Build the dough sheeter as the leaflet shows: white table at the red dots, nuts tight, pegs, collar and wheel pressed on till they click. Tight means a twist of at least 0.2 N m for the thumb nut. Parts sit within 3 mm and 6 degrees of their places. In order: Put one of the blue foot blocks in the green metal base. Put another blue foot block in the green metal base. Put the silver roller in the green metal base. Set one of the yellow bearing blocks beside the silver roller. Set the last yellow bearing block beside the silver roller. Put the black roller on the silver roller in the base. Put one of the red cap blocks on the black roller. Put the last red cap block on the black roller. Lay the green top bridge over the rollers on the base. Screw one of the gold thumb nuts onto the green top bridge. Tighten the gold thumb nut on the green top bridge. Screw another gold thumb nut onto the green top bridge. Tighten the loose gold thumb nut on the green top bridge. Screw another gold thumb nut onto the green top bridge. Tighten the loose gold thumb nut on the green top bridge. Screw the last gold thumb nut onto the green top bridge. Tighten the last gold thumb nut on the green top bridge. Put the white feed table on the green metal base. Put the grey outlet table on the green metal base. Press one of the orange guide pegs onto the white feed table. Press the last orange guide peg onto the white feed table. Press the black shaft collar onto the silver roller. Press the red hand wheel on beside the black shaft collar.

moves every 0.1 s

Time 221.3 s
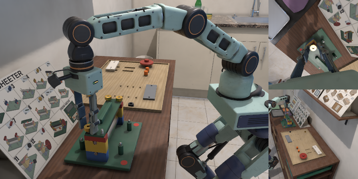C526 R466601396500600501415500553037e543532438

R499501499500450500500
R500500500500445500500
R500499500500442500500
R500500500500442500500e496500509
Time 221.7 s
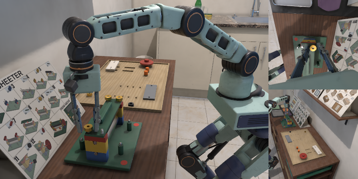C526 R466601396500600500403500477037e542532440

R500501500500441500500
R500500501500441500500
R500500500501440500500
R500500500501441500500
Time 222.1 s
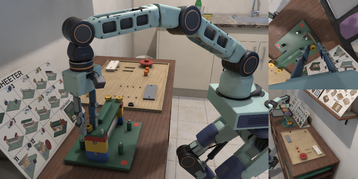C526 R466601396500600500456500410037e540532442

R500500499500442500500
R500500500500442500500
R500500500500442500500
R500500500500440500500
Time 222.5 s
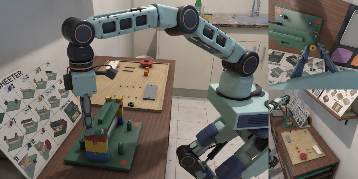C526 R466601395500600500541500409037e539533445

R500500501500441500500
R501501500501442500500
R501501500501441501500
R500500500500442500500
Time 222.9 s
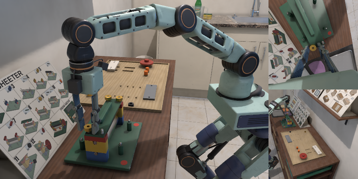C526 R466601396500600500597500474037e538533447

R500499500500442500500e494506507
R500501500500442500500
R500500500500442500500
R500500500500442500500
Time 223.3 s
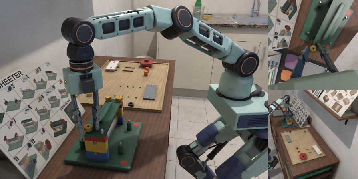C526 R466601396500600500582500557037e536535449

R500501500501441501500
R500500500500442501500
R500499500500447500500
R499500501500455500475
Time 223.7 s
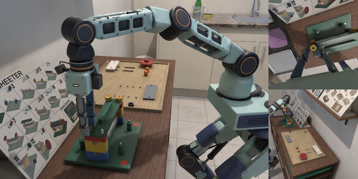C526 R466601396500600500512500599037e535536451

R500501499500473500500
hold
R500501500500499500500
hold
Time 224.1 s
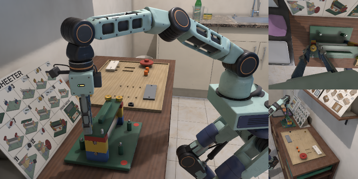C526 R466601396500600500488500599026e534537451

hold
hold
hold
R500500500500518500500
R500500500500538500500
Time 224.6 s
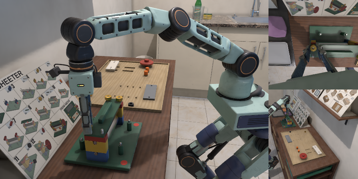C526 R466601396500600500498500600026e534537451

R500500500500550500500
R500500499500555500500
R500500499500557500500
R500500499499559500500
